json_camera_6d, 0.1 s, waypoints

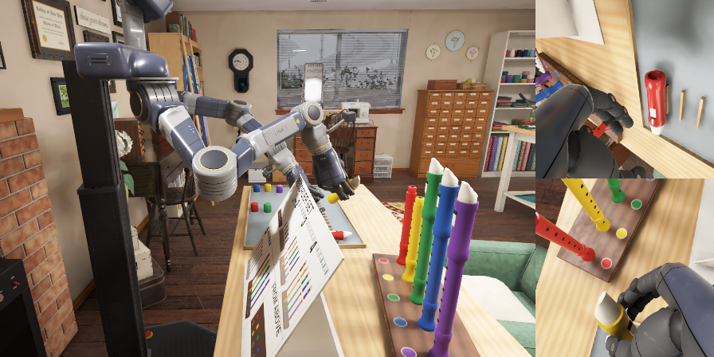R 225 26 909, 54 50 68, 0 81 -59, 21, tips 16 28 124, 23 63 126, 6 64 125, -10 41 57, -22 41 52. L 168 78 1040, 85 44 27, 17 -73 66, 44, tips 15 -18 124, 23 -76 125, 6 -76 125, -10 -40 64, -22 -39 57. Base. Camera 496, -1 -96 -29
{"right": {"position": [0.225, 0.026, 0.909], "rotation": [0.840, -0.322, -0.437, 0.002, 0.807, -0.591], "gripper": 0.021, "thumb": [0.016, 0.028, 0.124], "index": [0.023, 0.063, 0.126], "middle": [0.006, 0.064, 0.125], "ring": [-0.010, 0.041, 0.057], "little": [-0.022, 0.041, 0.052]}, "left": {"position": [0.168, 0.078, 1.040], "rotation": [-0.493, 0.522, 0.696, 0.165, -0.729, 0.664], "gripper": 0.044, "thumb": [0.015, -0.018, 0.124], "index": [0.023, -0.076, 0.125], "middle": [0.006, -0.076, 0.125], "ring": [-0.010, -0.040, 0.064], "little": [-0.022, -0.039, 0.057]}, "base": [0.000, 0.000, 0.000]}

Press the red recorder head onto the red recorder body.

{"right": {"position": [0.221, 0.008, 0.810], "rotation": [0.653, -0.569, -0.500, 0.003, 0.662, -0.749], "gripper": 0.007, "thumb": [0.018, 0.050, 0.117], "index": [0.022, 0.051, 0.122], "middle": [0.005, 0.054, 0.121], "ring": [-0.010, 0.042, 0.056], "little": [-0.022, 0.042, 0.051]}, "left": {"position": [0.167, 0.111, 1.022], "rotation": [-0.643, 0.669, 0.373, 0.073, -0.431, 0.899], "gripper": 0.043, "thumb": [0.015, -0.017, 0.124], "index": [0.024, -0.076, 0.125], "middle": [0.006, -0.076, 0.125], "ring": [-0.010, -0.040, 0.066], "little": [-0.022, -0.040, 0.058]}, "base": [0.000, 0.000, -0.001]}
